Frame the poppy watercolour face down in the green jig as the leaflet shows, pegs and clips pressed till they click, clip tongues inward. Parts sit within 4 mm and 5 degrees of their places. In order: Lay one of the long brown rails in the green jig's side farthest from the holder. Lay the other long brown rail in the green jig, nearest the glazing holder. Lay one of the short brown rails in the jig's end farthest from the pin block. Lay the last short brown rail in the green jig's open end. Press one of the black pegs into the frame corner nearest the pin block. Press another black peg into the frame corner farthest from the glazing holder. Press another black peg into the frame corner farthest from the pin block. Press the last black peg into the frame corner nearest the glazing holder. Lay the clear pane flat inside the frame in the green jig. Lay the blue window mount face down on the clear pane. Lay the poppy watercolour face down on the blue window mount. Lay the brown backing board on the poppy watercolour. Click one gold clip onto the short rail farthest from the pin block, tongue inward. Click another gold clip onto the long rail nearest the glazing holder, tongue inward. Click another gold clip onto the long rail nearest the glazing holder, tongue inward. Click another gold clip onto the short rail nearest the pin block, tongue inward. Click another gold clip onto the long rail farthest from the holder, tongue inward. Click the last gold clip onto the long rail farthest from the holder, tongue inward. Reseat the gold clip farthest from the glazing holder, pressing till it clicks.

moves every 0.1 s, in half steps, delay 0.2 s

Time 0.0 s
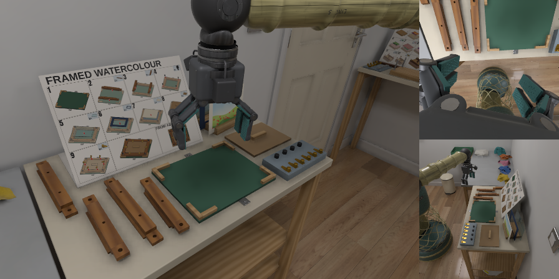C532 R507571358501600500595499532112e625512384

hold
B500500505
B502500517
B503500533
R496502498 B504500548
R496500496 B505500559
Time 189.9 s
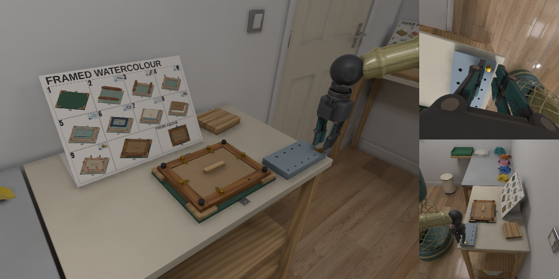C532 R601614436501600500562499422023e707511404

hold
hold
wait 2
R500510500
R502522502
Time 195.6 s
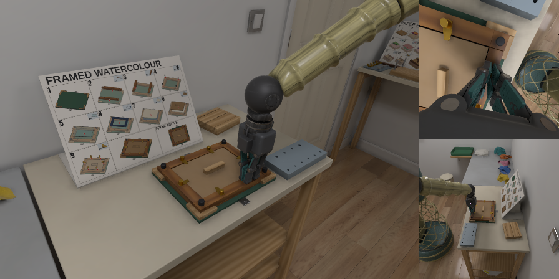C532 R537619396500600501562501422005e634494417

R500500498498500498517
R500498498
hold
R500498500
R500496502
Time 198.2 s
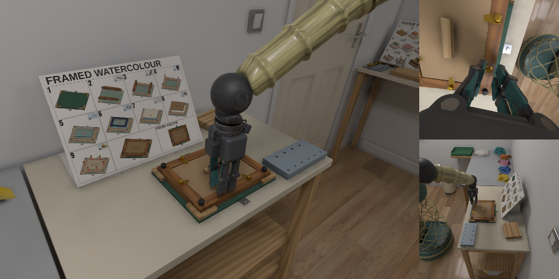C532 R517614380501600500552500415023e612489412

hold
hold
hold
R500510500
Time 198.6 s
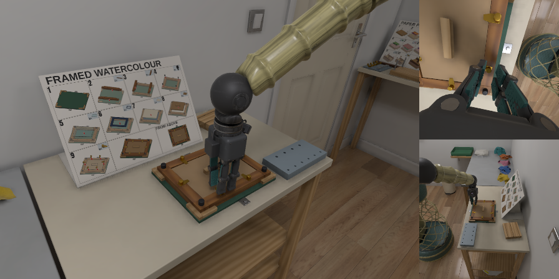C532 R517614380501600500551500414023e612489412

R498522498
R498522498
R500516500
R500508500
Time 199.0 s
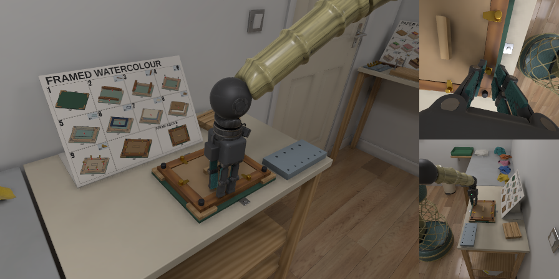C532 R517617380501600500551500414023e611490412

R500506500
hold
hold
R500498498500500500477
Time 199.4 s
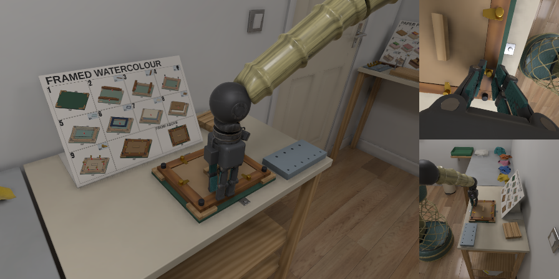C532 R517619380501600500551500414023e610492412

hold
R500500500
hold
R498500498500498500500
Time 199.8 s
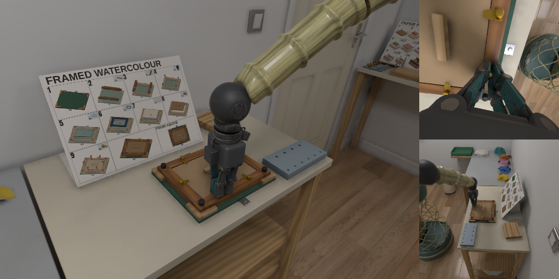C532 R517619380501600500551500414006e610492412

R498500498500490500500
R498500498500484500500
R498500498500484500500
R500500498500486500500
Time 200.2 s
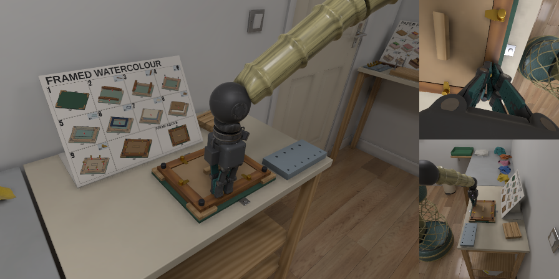C532 R517619380501600500557500418004e610492413

R500500498500490502500
R500500498500494502500
hold
R500500500
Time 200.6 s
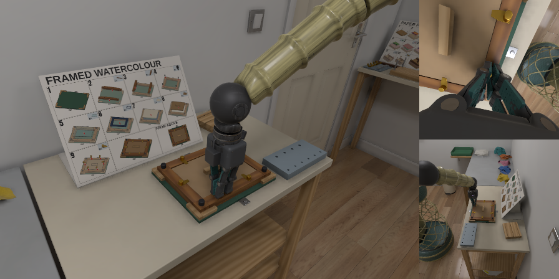C532 R517619380501600501563500422004e610492413

R500506500
R500512500
R500518500
R500524500
hold
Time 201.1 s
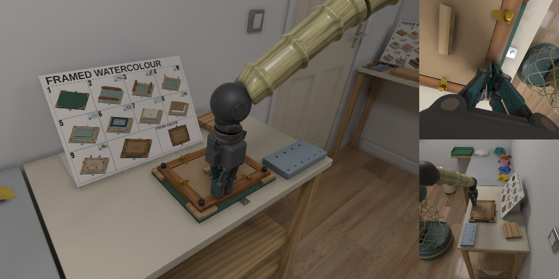C532 R517619380501600501563500422004e610493413

R498524498
hold
hold
R500512500
R498500498498498500517
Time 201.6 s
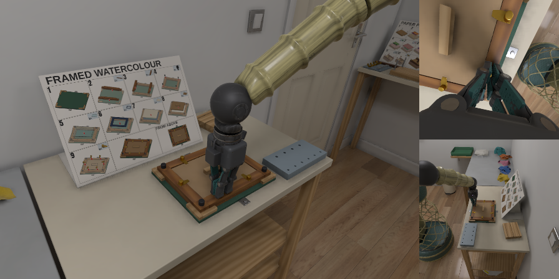C532 R517619380501600501563500422004e610492413

R498498498
R498498498500500500500
R502498500
R502494502
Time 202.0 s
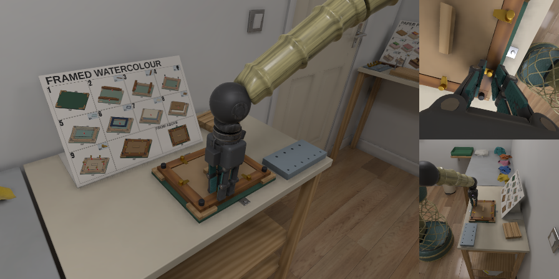C532 R517619380501600500564500423023e610493413

R500480500
R498458496500500500506
R486434485
R473424471500500500513
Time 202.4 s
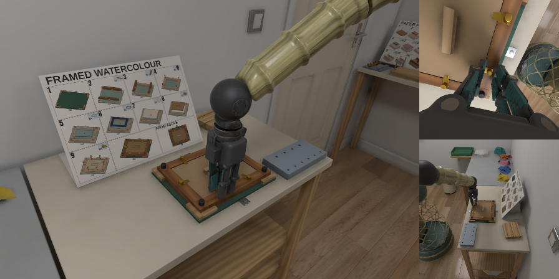C532 R517616380501600500564500423023e611491413

R451442449
R433466430500500498511
R424482421
R424486419500500500511
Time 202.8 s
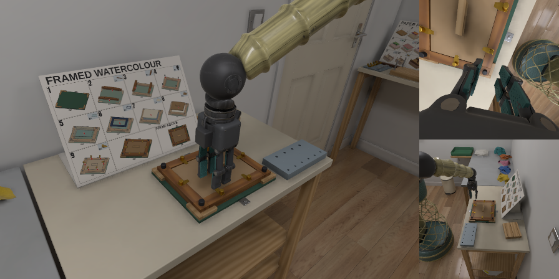C532 R507601369501600501564500423047e604483407

R428486419
R428484421500500500512
R424484421
R424484419498500502510
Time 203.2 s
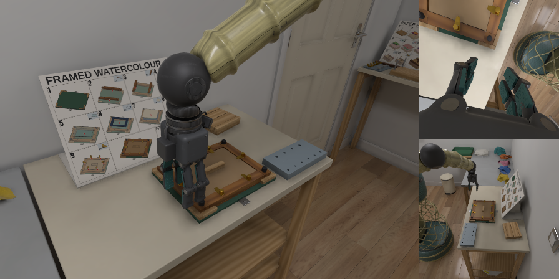C532 R493599354501600501563500423061e589482400

R430486425
R439488434500500502503
R457492454
R475496472
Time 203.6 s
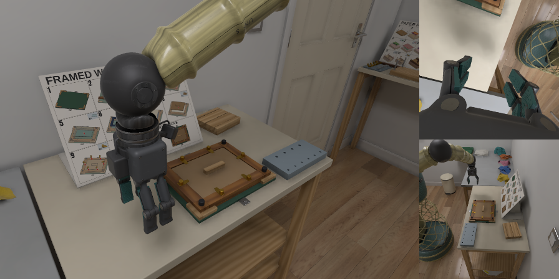C532 R477595337501600500563500423079e572482390

R489498489
hold
hold
hold
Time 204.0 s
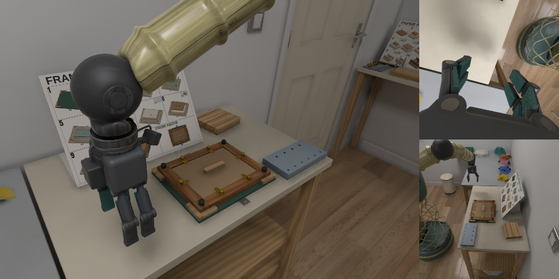C532 R472594331501600501563500423080e565483385

hold
hold
R502500502
hold
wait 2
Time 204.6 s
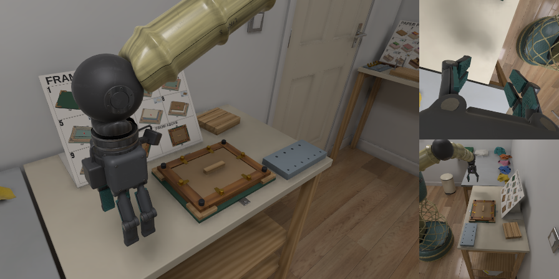C532 R472595332501600501563500423080e566483385

hold
hold
hold
hold
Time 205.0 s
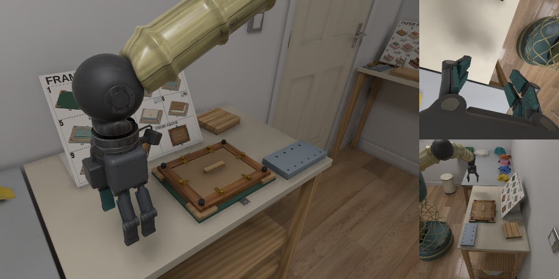C532 R473595332501600501563500423080e566483385

hold
R498500498
hold
